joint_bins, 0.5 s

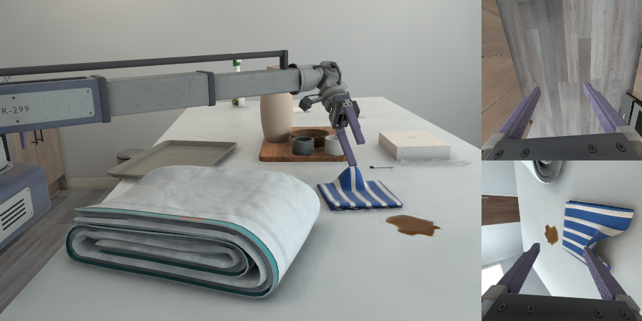R joints 60 211 211 -49 -103 17, 278 -927 103, -75 -17 -64, 64 4 -76, 80. L joints 0 158 184 0 -90 0, 793 169 19, 0 0 -100, 0 100 0, 80. Torso joints 682. Camera -729 -712 377, 96 5 -28, 4 -100 -4

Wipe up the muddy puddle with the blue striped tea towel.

135 123 123 131 134 124 255 128 128 128 128 128 128 255 128
